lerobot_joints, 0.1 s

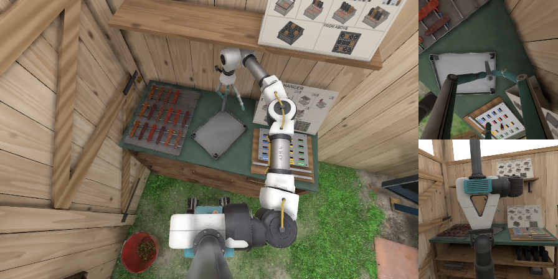R joints 98 16 -106 40 -76 87 -80, 721 -112 210, 1 -1 -100, 23 -97 2, 97, tips 0 -10 200, 14 7 202, -119 69 177. Torso joints 442. Base. Camera 44 -7 1084, 41 0 -91, -1 -100 0
{"j1.pos": 98.1, "j2.pos": 15.7, "j3.pos": -105.6, "j4.pos": 40.0, "j5.pos": -76.1, "j6.pos": 86.6, "j7.pos": -80.1, "grip.pos": 55, "thumb_x.pos": 0.0, "thumb_y.pos": -10.5, "thumb_z.pos": 199.6, "index_x.pos": 14.5, "index_y.pos": 6.6, "index_z.pos": 201.9, "middle_x.pos": -119.1, "middle_y.pos": 69.0, "middle_z.pos": 177.1, "t1.pos": 442.0, "forward.pos": 0.0, "left.pos": 0.0, "turn_left.pos": 0.0}

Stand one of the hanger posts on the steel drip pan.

{"j1.pos": 97.7, "j2.pos": 13.2, "j3.pos": -106.2, "j4.pos": 36.0, "j5.pos": -76.8, "j6.pos": 86.4, "j7.pos": -79.1, "grip.pos": 46, "thumb_x.pos": 0.0, "thumb_y.pos": -4.9, "thumb_z.pos": 197.9, "index_x.pos": 7.7, "index_y.pos": -0.6, "index_z.pos": 199.1, "middle_x.pos": -119.3, "middle_y.pos": 69.1, "middle_z.pos": 176.9, "t1.pos": 442.0, "forward.pos": 0.1, "left.pos": 0.0, "turn_left.pos": 0.0}
